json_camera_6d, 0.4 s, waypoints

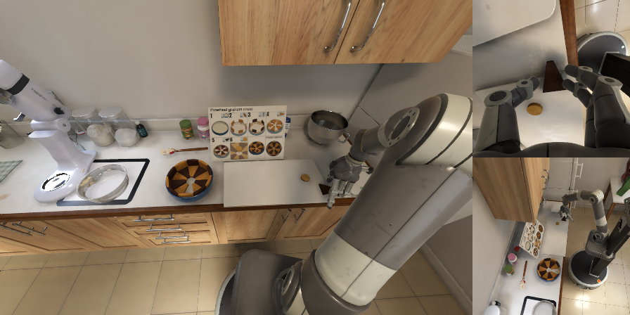R 455 132 756, -4 67 74, -24 71 -66, 45, tips 0 -35 176, 30 33 178, 0 33 178, -30 121 159. Base. Head 11 47. Camera 694, 0 -68 -73
{"arm": {"position": [0.455, 0.132, 0.756], "rotation": [0.971, 0.202, -0.129, -0.236, 0.710, -0.663], "gripper": 0.045, "thumb": [0.000, -0.035, 0.176], "index": [0.030, 0.033, 0.178], "middle": [0.000, 0.033, 0.178], "ring": [-0.030, 0.121, 0.159]}, "base": [0.000, 0.000, 0.000], "head": [0.186, 0.822]}

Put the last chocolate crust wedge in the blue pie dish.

{"arm": {"position": [0.474, 0.146, 0.768], "rotation": [0.997, 0.061, 0.043, -0.015, 0.730, -0.683], "gripper": 0.045, "thumb": [0.000, -0.036, 0.176], "index": [0.030, 0.033, 0.178], "middle": [0.000, 0.033, 0.178], "ring": [-0.030, 0.125, 0.157]}, "base": [0.000, 0.000, 0.001], "head": [0.184, 0.821]}
